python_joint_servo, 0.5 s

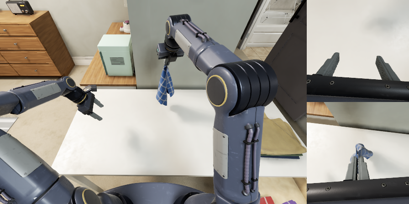R joints -36 43 -28 56 -2 63 2, 647 -63 1190, 43 9 -90, 21 -98 0, 2. L joints 40 38 31 87 -16 57 -87, 512 289 971, 7 -41 -91, -99 -17 0, 79. Torso joints 566. Base. Head 0 49. Camera 52 2 1577, 66 0 -75, 0 -100 0
right.servo_j([-0.630, 0.749, -0.489, 0.983, -0.034, 1.108, 0.042])
right.gripper.move(0.002)
left.servo_j([0.690, 0.664, 0.546, 1.516, -0.280, 0.999, -1.521])
left.gripper.move(0.079)
torso.move(0.566)
base.move(0.000, 0.000, 0.000)
head.move(0.001, 0.849)

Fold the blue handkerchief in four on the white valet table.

right.servo_j([-0.715, 0.907, -0.475, 0.793, -0.039, 1.189, 0.187])
right.gripper.move(0.001)
left.servo_j([0.738, 0.672, 0.545, 1.462, -0.273, 1.049, -1.586])
